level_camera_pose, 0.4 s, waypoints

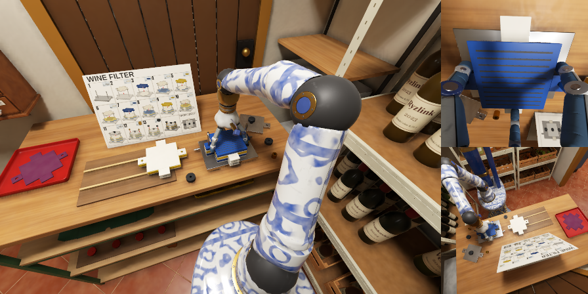R 22 520 521, -1 100 3, -98 -2 18, 131, tips 0 -83 146, 70 41 147, -49 30 147. Base. Camera 592, 0 74 67, 100 0 0
R506630380499600503402498518131t500500500i500500500m500500500 B500500500

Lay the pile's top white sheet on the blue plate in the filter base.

R506624380498600503402498520142t500492496i513506491m472516495 B500499500
